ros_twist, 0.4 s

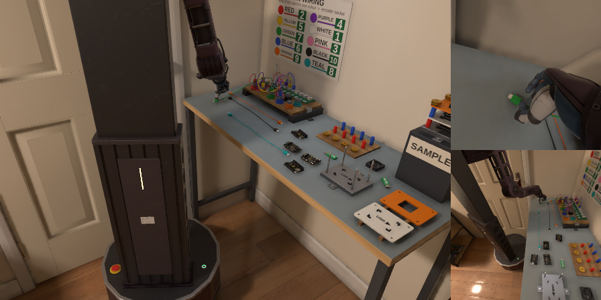R 396 -262 821, 0 0 -100, 98 -21 0, 12, tips 15 22 91, 15 57 92, 5 36 62, -8 34 55, -18 33 50. Base. Camera -1058 -228 1446, 85 -4 -53, -4 -100 1

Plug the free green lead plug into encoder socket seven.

twist: {linear: {x: -0.004, y: 0.006, z: -0.045}, angular: {x: 0.00, y: 0.00, z: 0.00}}
gripper: {position: 0.012}
thumb: {thumb_x: 0.000, thumb_y: 0.000, thumb_z: 0.000}
index: {index_x: 0.000, index_y: 0.000, index_z: 0.000}
middle: {middle_x: 0.000, middle_y: 0.000, middle_z: 0.000}
ring: {ring_x: 0.000, ring_y: 0.000, ring_z: 0.000}
little: {little_x: 0.000, little_y: 0.000, little_z: 0.000}
cmd_vel: {linear: {x: 0.000, y: 0.000}, angular: {z: 0.000}}
